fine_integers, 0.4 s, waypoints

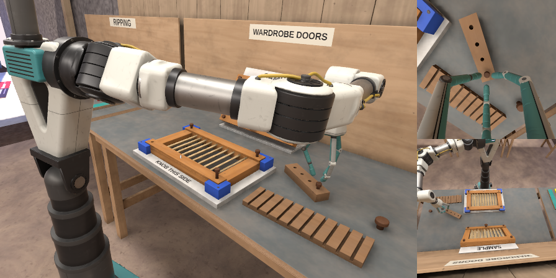R 470 -600 83, -1 0 -100, 0 -100 0, 29, tips 0 -20 200, 18 10 200, -18 10 200. Base. Camera -345 -696 549, 77 48 -42, 53 -85 0
46967,-60048,8317,-31383,30,135,2850,0,-2038,19965,1789,1041,19969,-1809,1042,19981,0,0,0

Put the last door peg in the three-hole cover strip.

47146,-60111,5259,-31398,30,-30,2896,0,-2081,19969,1795,1049,19964,-1743,1047,19919,-2,0,2
